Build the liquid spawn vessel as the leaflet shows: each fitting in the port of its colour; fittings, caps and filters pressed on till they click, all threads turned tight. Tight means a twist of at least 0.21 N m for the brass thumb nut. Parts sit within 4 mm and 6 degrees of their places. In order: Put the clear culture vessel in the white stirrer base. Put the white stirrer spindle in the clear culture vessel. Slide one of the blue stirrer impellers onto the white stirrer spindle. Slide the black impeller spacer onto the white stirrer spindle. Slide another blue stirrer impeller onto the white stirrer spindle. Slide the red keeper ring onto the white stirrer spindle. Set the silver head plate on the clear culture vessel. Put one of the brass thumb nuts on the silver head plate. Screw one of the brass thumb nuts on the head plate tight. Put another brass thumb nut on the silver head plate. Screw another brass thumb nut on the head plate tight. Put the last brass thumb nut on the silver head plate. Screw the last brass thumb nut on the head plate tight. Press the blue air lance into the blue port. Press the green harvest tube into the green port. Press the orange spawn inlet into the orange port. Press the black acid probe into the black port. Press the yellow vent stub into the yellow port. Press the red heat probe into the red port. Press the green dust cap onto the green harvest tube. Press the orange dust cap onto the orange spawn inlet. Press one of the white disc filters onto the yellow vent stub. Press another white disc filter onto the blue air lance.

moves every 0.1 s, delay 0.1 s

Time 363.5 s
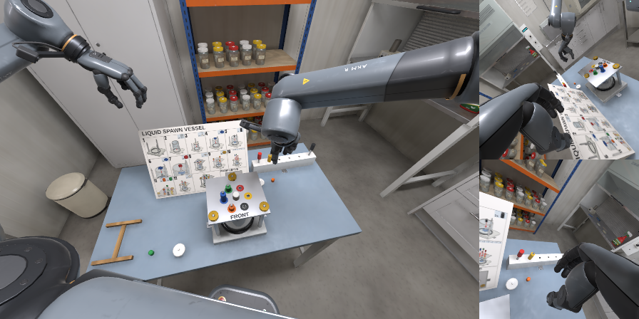C549 R542603353500600500555500583038t517520624i526574625m506574625r487540567e592516285 L418566364500600500402500482040t516482623i526425625m506425625r487460567e386538280 E510548

R543512539e514514499
R542514539e511516501
R542515539e508518503
R542516539501500501500e506520505
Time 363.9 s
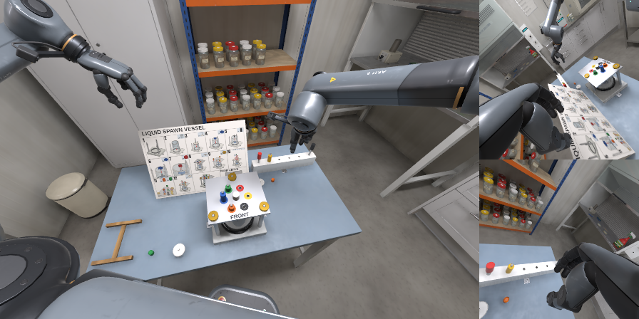C549 R558608368501600500555500583038t517520624i526574625m506574625r487540567e596523285 L418566364500600500402500482040t516482623i526425625m506425625r487460567e386538280 E510548

R541517539
R541518539
R539518537
R534517534
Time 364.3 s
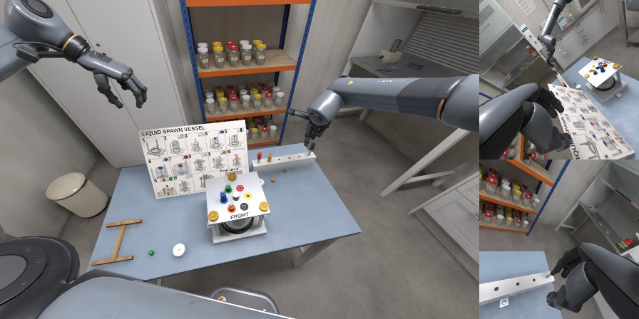C549 R579617386500600499555500583038t517520624i526574625m506574625r487540567e597534289 L418567364500600500402500482040t516482623i526425625m506425625r487460567e386538280 E510548

R527515527
R519513520
R512509513
R507506509
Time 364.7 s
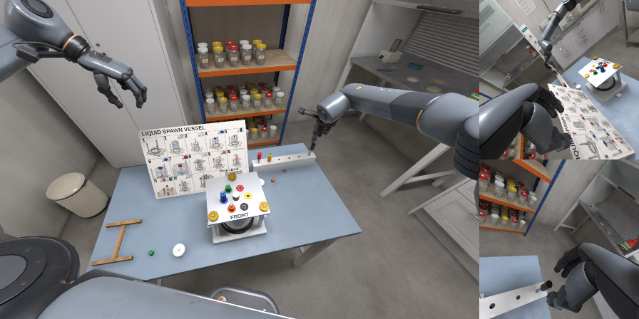C549 R587622394500600500555500583038t517520624i526574625m506574625r487540567e594543292 L418567364500600500402500482040t516482623i526425625m506425625r487460567e386538280 E510548

R504504506
R502504503
R500502501
R500501500
